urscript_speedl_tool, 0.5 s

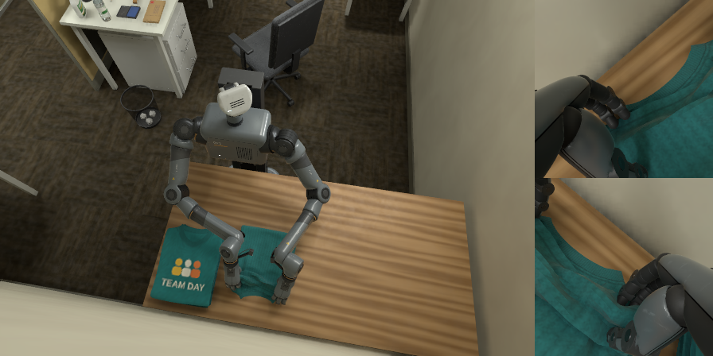R -138 1523 182, 7 100 5, -7 5 -100, 24, tips 17 27 123, 25 67 124, 6 67 124, -14 62 121. L 50 1525 135, -5 100 8, 30 -6 95, 58, tips 17 -9 124, 27 -84 125, 6 -84 125, -16 -84 121. Base. Camera 1557, 0 91 41, 100 0 0

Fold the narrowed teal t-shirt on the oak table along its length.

speedl(in_tool([-0.001, 0.020, -0.013, 0.00, 0.00, 0.00]), a=5) # right
rq_move(188) # right
set_thumb([0.000, -0.002, 0.000]) # right
set_index([0.000, 0.000, 0.000]) # right
set_middle([0.000, 0.000, 0.000]) # right
set_ring([0.000, 0.000, 0.000]) # right
speedl(in_tool([-0.002, -0.011, -0.010, 0.00, 0.00, 0.00]), a=5) # left
rq_move(101) # left
set_thumb([0.000, 0.000, 0.000]) # left
set_index([0.000, 0.000, 0.000]) # left
set_middle([0.000, 0.000, 0.000]) # left
set_ring([0.000, 0.000, 0.000]) # left
set_base([0.000, 0.000, 0.000])
